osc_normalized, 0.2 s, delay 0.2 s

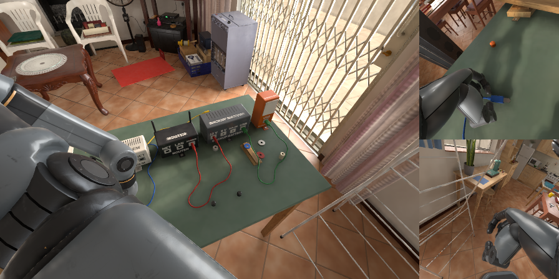R 414 -269 283, 28 -2 -96, -40 -91 -9, 7, tips 17 30 107, 25 63 109, 6 44 75, -13 40 67. L 145 398 5, 20 26 -94, 79 53 31, 7, tips 17 -29 108, 25 -62 109, 6 -43 75, -13 -40 67. Base. Head 35 50. Camera 112 43 615, 53 37 -77, 57 -82 0

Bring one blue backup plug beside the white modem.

[0.000, 0.000, 0.000, 0.000, 0.000, 0.000, 0.84, 0.000, 0.000, 0.000, 0.000, 0.000, 0.000, 0.000, 0.000, 0.000, 0.000, 0.000, 0.000, 0.000, 0.000, 0.000, 0.000, 0.000, 0.000, 1.00, 0.000, 0.000, 0.000, -0.005, 0.018, -0.001, 0.000, 0.000, 0.000, 0.000, 0.000, 0.000, 0.000, 0.000, 0.000, 0.000, 0.000]
